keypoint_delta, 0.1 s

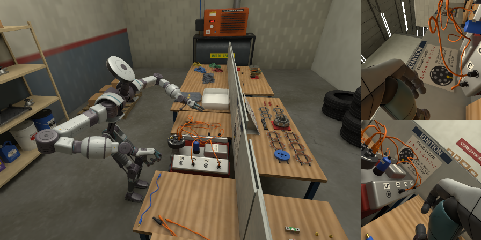R -216 969 1012, 40 91 -11, 91 -37 20, 14, tips 24 34 134, 26 83 135, 8 54 93. L 175 932 1716, 85 48 -22, -11 57 81, 35, tips 21 -30 153, 34 -85 154, 10 -86 155. Base. Camera 1148, -2 52 85, 100 4 0

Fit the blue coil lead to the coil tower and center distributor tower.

R511515491466508507478511498t500500500i500501500m500500500 L500500500500503503501498496t500500500i500499500 B500500500
